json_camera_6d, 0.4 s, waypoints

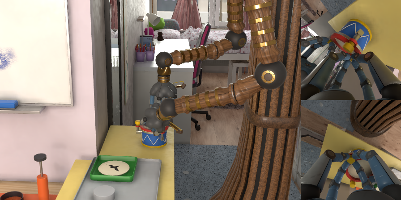R 62 79 1985, -1 95 33, -37 30 -88, 20, tips 0 -19 176, 20 0 176, 0 20 177, -19 0 176. L 4 110 1873, -26 28 92, 17 96 -24, 12, tips 0 16 179, 16 0 178, 0 -16 179, -16 0 179. Camera 829, 0 -95 -32
{"right": {"position": [0.062, 0.079, 1.985], "rotation": [0.929, 0.128, -0.348, -0.370, 0.300, -0.879], "gripper": 0.020, "thumb": [0.000, -0.019, 0.176], "index": [0.020, 0.000, 0.176], "middle": [0.000, 0.020, 0.177], "ring": [-0.019, 0.000, 0.176]}, "left": {"position": [0.004, 0.110, 1.873], "rotation": [0.950, -0.095, 0.299, 0.170, 0.956, -0.238], "gripper": 0.012, "thumb": [0.000, 0.016, 0.179], "index": [0.016, 0.000, 0.178], "middle": [0.000, -0.016, 0.179], "ring": [-0.016, 0.000, 0.179]}}

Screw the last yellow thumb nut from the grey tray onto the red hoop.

{"right": {"position": [0.062, 0.078, 1.985], "rotation": [0.346, 0.312, -0.885, -0.938, 0.112, -0.328], "gripper": 0.005, "thumb": [0.000, -0.006, 0.169], "index": [-0.001, 0.000, 0.164], "middle": [0.000, -0.001, 0.164], "ring": [0.001, 0.000, 0.164]}, "left": {"position": [0.004, 0.111, 1.873], "rotation": [0.950, -0.095, 0.299, 0.171, 0.956, -0.239], "gripper": 0.017, "thumb": [0.000, 0.020, 0.181], "index": [0.017, 0.000, 0.179], "middle": [0.000, -0.016, 0.179], "ring": [-0.016, 0.000, 0.179]}}
